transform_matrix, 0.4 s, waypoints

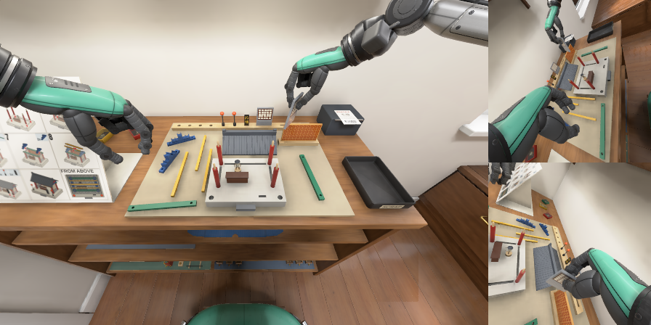R 594 -135 191, 6 14 -99, 59 80 14, 1, tips 15 39 124, 24 55 126, 7 56 125, -11 43 56, -22 42 51. L 414 211 187, 1 1 -100, -65 76 0, 30, tips 15 -25 125, 24 -69 126, 6 -69 125, -10 -40 66, -21 -39 60. Base. Head 0 33. Camera 194 0 392, 68 0 -73, 0 -100 0
right matrix: -0.807 0.588 0.060 0.594 0.590 0.796 0.136 -0.135 0.032 0.145 -0.989 0.191; gripper: 0.001; thumb: 0.015 0.039 0.124; index: 0.024 0.055 0.126; middle: 0.007 0.056 0.125; ring: -0.011 0.043 0.056; little: -0.022 0.042 0.051
left matrix: -0.759 -0.651 0.007 0.414 -0.651 0.759 0.005 0.211 -0.009 -0.001 -1.000 0.187; gripper: 0.030; thumb: 0.015 -0.025 0.125; index: 0.024 -0.069 0.126; middle: 0.006 -0.069 0.125; ring: -0.010 -0.040 0.066; little: -0.021 -0.039 0.060
base: 0.000 0.000 0.000
head: 0.000 0.569

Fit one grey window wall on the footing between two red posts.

right matrix: -0.980 0.200 -0.013 0.523 0.193 0.959 0.208 -0.117 0.054 0.201 -0.978 0.189; gripper: 0.000; thumb: 0.017 0.056 0.118; index: 0.022 0.047 0.122; middle: 0.006 0.048 0.121; little: -0.021 0.041 0.052
left matrix: -0.759 -0.651 0.007 0.415 -0.651 0.759 0.005 0.211 -0.009 -0.001 -1.000 0.188; middle: 0.006 -0.069 0.126
head: -0.001 0.569
